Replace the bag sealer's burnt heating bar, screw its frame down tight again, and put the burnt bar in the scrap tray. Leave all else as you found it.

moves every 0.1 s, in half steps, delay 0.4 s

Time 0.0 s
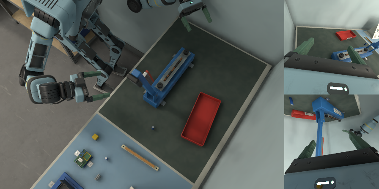C568 R453710349587536534459513590110e356735370 L562719428544532416412493452110e483748500

hold
B500499500
B499495500
B499491500
B499486500
B498481500
B497477501
B497474501
B497471500
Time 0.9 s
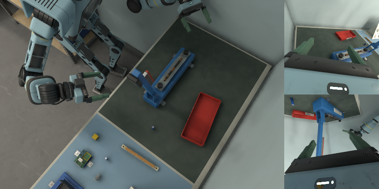C568 R452710348587536534459513590110e355735368 L561719426544532416412493452110e482748498

B496468500
B496466501
B496464501
B496463500
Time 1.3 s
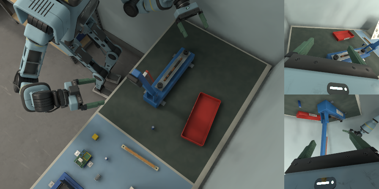C568 R447710339587536534459513590110e350735360 L556719418544532416413493452110e477748490

B495463500
B495463501
B496464501
B496466501
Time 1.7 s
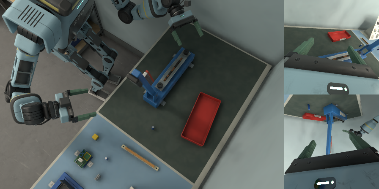C568 R438710325587536534459513590110e340735343 L548719404544532416413493452110e467748474

B496468500
B497470500
B497472500
B497475501
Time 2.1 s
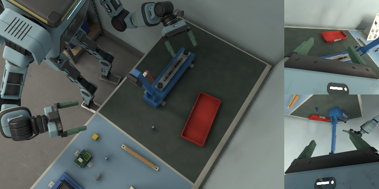C568 R431710313587536534459513590110e334735333 L540719392544532416413494452110e461748463

B498480501
B498484500
B499489500
B499493500
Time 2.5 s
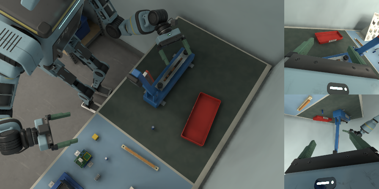C568 R424710301587536534459513590110e327735321 L533719380544532416413493452110e454748452

hold
hold
hold
hold
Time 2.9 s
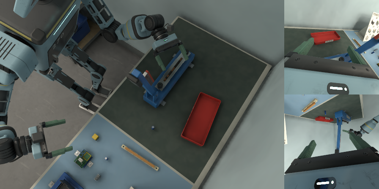C568 R421711295587536535459513590110e324735315 L530719374544532416413494451110e450748446

hold
hold
R500494500e496490499 L500492500
R500478500498500499500e487470497 L500474500498500499500e500478500
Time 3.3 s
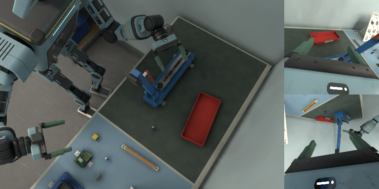C568 R420710294587536535459513590110e323735314 L529719374544532416413493452110e449748445

R500460500e483450496 L500456500e499458502
R499448502500500497500e484440494 L500444500500500497500e499446502
R499440502e485438490 L500436500e500440500
R500448500e489442491 L499444502e497444500
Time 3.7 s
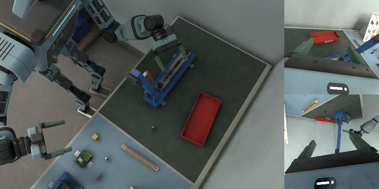C568 R420710294587536535459513590110e323735314 L529719374544532416413493452110e450747445

R500456500e493450496 L499454502500500500500e493446505
R498462499e492454501 L500464500e491448508
R500462500e490454499 L502464501e488446508
R500468500e490454499 L502468501e487446510
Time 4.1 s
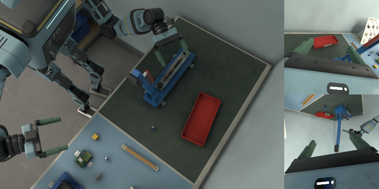C568 R420699294587534534459515590110e320723312 L529706374545531416413495452110e450736445

R500480500e489458501 L500484500500500503500e484448513
R501498498502500504500e489470501 L500508500502500504500e484466513
R501508498 L502518501
R501508498500500503500
